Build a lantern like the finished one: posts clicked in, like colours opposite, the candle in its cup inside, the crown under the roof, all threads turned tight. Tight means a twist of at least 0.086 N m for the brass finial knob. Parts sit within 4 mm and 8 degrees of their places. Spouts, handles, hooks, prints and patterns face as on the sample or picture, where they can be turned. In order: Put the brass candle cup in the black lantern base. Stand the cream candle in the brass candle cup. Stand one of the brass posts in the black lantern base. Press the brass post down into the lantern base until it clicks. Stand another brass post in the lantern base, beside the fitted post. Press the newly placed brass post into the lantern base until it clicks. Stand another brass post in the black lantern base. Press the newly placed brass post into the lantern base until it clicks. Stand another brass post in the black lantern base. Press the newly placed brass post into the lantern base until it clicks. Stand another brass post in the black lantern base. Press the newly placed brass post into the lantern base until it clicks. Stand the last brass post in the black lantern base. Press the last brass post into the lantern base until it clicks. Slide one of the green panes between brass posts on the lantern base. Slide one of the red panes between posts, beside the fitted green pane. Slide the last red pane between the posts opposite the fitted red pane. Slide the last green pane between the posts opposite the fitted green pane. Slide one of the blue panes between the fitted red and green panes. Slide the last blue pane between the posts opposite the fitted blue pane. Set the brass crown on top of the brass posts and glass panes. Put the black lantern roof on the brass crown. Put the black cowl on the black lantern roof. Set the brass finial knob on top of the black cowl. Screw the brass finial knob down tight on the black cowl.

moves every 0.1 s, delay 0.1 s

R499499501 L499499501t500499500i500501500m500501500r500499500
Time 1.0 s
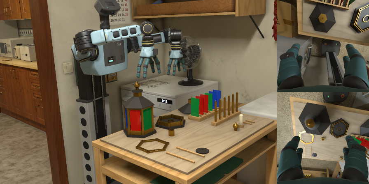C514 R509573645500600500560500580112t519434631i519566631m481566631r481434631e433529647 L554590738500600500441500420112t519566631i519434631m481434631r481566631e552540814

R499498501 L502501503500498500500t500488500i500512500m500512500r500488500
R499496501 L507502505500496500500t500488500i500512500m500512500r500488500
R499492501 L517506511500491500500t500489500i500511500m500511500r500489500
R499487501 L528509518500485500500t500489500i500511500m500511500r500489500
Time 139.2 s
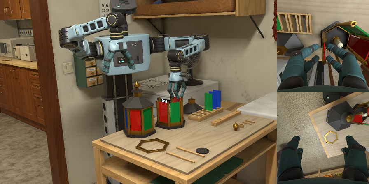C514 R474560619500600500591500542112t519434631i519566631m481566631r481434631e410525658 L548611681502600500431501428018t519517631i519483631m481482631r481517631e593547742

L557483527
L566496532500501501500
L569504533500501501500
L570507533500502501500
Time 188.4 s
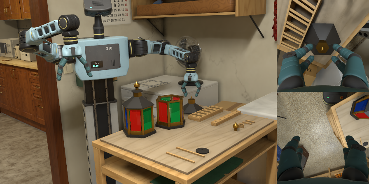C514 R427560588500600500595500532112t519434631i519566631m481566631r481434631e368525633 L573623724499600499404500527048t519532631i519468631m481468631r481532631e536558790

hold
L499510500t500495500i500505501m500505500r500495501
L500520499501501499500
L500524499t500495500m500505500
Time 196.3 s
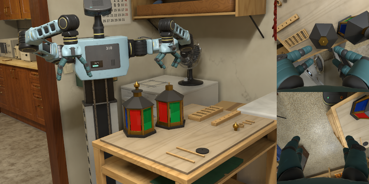C514 R427560588500600500595500532112t519434631i519566631m481566631r481434631e368525633 L535572669502600501404502471043t519530617i519470618m481471617r481530618e567546731

Lt500503499i500496499m500496499r500504499
Lt500503499i500496498m500495499r500504498
hold
Li500497499
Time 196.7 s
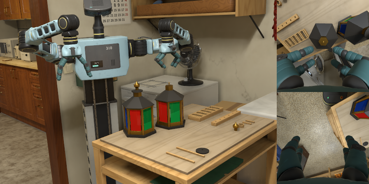C514 R427560588500600500595500532112t519434631i519566631m481566631r481434631e368525633 L535572669502600501404502471044t519531615i519470615m481470615r481530615e567546731

Lt500501500
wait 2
B500500498
B500500490
B501500479
B502499467
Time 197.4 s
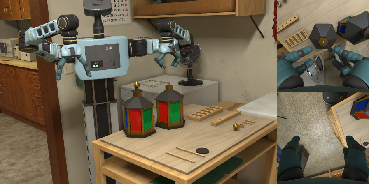C514 R426560589500600500595500531112t519434631i519566631m481566631r481434631e367525634 L535572668502600501404502472045t519531615i519469615m481469615r481531615e567546730

B502499457
B502499447
B502499439
B503498432
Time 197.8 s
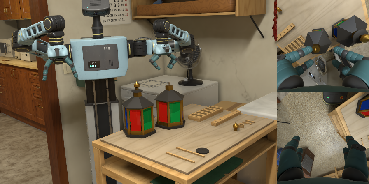C514 R409560590500600500598500519112t519434631i519566631m481566631r481434631e356525642 L527572656502600501401502484045t519531615i519469615m481469615r481531615e566546713

B503498427
B503498422
B503499419
B503499418
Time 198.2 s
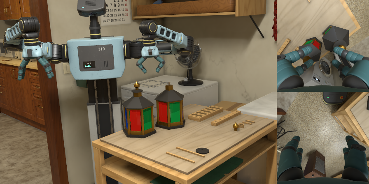C514 R379560598500600500600500498112t519434631i519566631m481566631r481434631e339525660 L509572637502600501400502505045t519531615i519469615m481469615r481531615e559546685

B503498420
B503498422
B503498426
L500500502 B502499431
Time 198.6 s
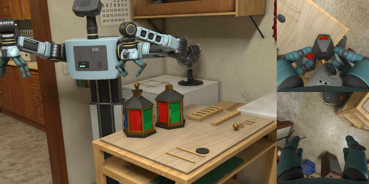C514 R350560614500600500597500475112t519434631i519566631m481566631r481434631e325525684 L484572622502600500404502528045t519531615i519469615m481469615r481531615e545546656

B502499439
B502499447
B502499456
B501499466
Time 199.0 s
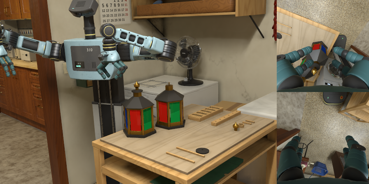C514 R329560631500600500590500457112t519434631i519566631m481566631r481434631e318525704 L463572614502600500411502545045t519531615i519469615m481469615r481531615e530546637

B501500478
B501500489
hold
hold
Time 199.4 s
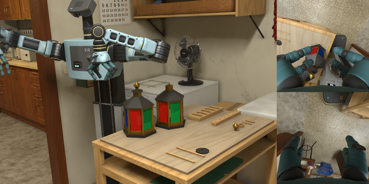C514 R322560638500600500587500451112t519434631i519566631m481566631r481434631e316525712 L455572612502600500414502552045t519531615i519469615m481469615r481531615e522546630

hold
hold
hold
L506503499500495500500
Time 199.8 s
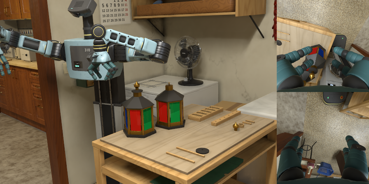C514 R322560638500600500587500451112t519434631i519566631m481566631r481434631e316525712 L455572612502600500414502552045t519531615i519469615m481469615r481531615e522546630

L515508496500489500500
L530518490500477500500
L544526485500466500500
L557534481500456500500
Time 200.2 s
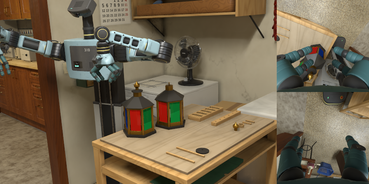C514 R322560638500600500587500451112t519434631i519566631m481566631r481434631e316525712 L461575609502600500407502537045t519531615i519469615m481469615r481531615e526546633

L566538478499449500500
L570541477499446500500
L571542476499444500500
L571542476499444500500e518496538
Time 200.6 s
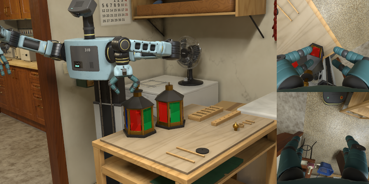C514 R323560638500600500587500451112t519434631i519566631m481566631r481434631e316525712 L482588602500600502402501481045t519531615i519469615m481469615r481531615e538547649

L572542475499444499500e513499530
L572542475499444499500
L572542475499444499500
L572542476498443499500
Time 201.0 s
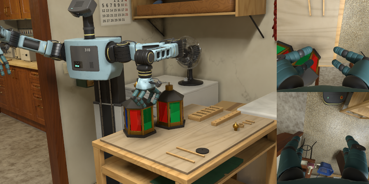C514 R322560638500600500587500451112t519434631i519566631m481566631r481434631e316525712 L506603594499600502433501425045t519531615i519469615m481469615r481531615e543546660

L572542476498443499500
L571542476498443498500
L571543475499444499500
L571543475499444499500
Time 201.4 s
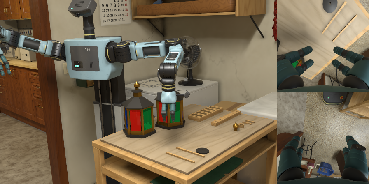C514 R323560638500600500587500451112t519434631i519566631m481566631r481434631e316525712 L530617587499600501493501400045t519531615i519469615m481469615r481531615e543545661

L570542475499445498500
L565541477499448498500
L556539480499455498500
L539534486498468498500
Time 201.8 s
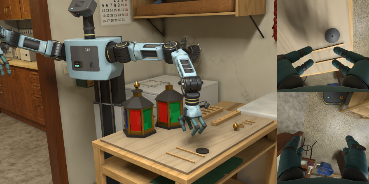C514 R323560638500600500587500451112t519434631i519566631m481566631r481434631e316525712 L555633578498600501557502418045t519531615i519469615m481469615r481531615e537551647

L522527491498482498500
L509517496
hold
hold
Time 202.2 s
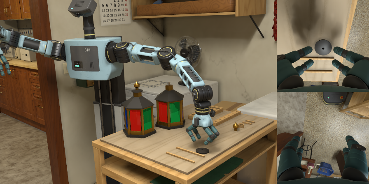C514 R323560638500600500587500451112t519434631i519566631m481566631r481434631e316525712 L561641576499600500570500428045t519531615i519469615m481469615r481531615e533555641

L499500501
hold
hold
L498509500
L498518500
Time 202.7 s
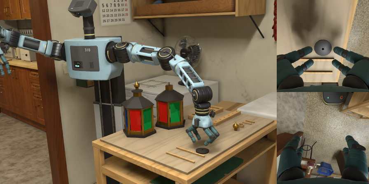C514 R323560638500600500587500451112t519434631i519566631m481566631r481434631e316525712 L561641576500600500570500428045t519531615i519469615m481469615r481531615e532555640

L498524500
L499523501
L499518501
L499514502
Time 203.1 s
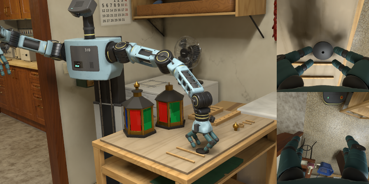C514 R323560638500600500587500451112t519434631i519566631m481566631r481434631e316525712 L561648576500600500570500428045t519531615i519469615m481469615r481531615e529559637

hold
hold
L500502501
hold
